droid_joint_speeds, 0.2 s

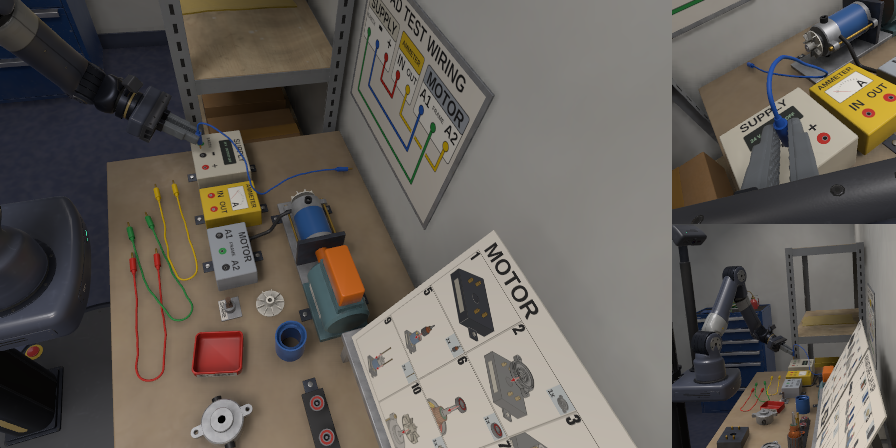R joints -61 43 108 -81 65 147, 419 236 129, 82 -37 -43, -40 -92 1, 11. Torso joints 541. Base. Camera 430 -483 765, 28 53 -80, 94 -31 12

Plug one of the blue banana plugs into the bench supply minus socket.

[0.00, 0.05, 0.00, -0.02, -0.01, 0.05, 1.00, 0.000, 0.000, 0.000, 0.00]
